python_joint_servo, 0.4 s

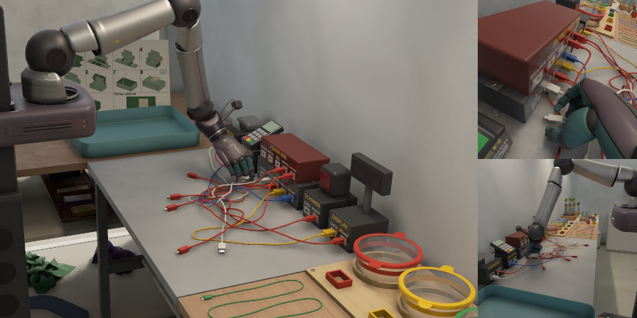R joints -3 74 19 86 82 -55 5, 613 35 27, 42 4 -91, 9 -100 0, 15, tips 15 25 124, 15 68 125, 6 43 74, -10 40 66, -22 39 59. Torso joints 811. Base. Camera -230 -1652 799, 41 84 -36, 91 -42 4
arm.servo_j([-0.060, 1.294, 0.326, 1.508, 1.439, -0.965, 0.093])
arm.gripper.move(0.015)
arm.move_thumb(0.015, 0.025, 0.124)
arm.move_index(0.015, 0.068, 0.125)
arm.move_middle(0.006, 0.043, 0.074)
arm.move_ring(-0.010, 0.040, 0.066)
arm.move_little(-0.022, 0.039, 0.059)
torso.move(0.811)
base.move(0.000, 0.000, 0.000)

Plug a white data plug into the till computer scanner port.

arm.servo_j([-0.058, 1.276, 0.315, 1.550, 1.382, -0.931, 0.104])
arm.move_thumb(0.014, 0.025, 0.124)
arm.move_index(0.016, 0.068, 0.126)
arm.move_little(-0.021, 0.039, 0.059)
